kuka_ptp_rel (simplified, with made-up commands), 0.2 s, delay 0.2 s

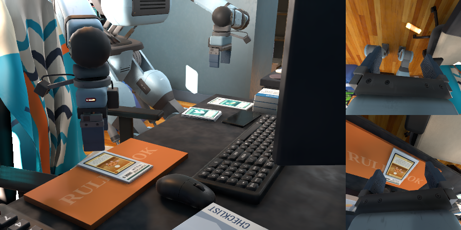R joints 80 58 -116 27 120 -70 107, 589 -858 74, 0 0 -100, -62 78 0, 94. L joints 62 6 -80 91 62 -96 80, 505 -78 92, 0 0 -100, 0 -100 0, 94. Torso joints 261. Camera 1058 -1328 341, -50 80 -33, 85 53 1

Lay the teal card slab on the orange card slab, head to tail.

R: PTP_REL {A1 0.23, A2 0.89, A3 1.80, A4 2.43, A5 -2.52, A6 0.14, A7 -13.71}
L: PTP_REL {A1 -0.01, A2 0.05, A3 0.01, A4 0.07, A5 -0.01, A6 0.01, A7 0.01}
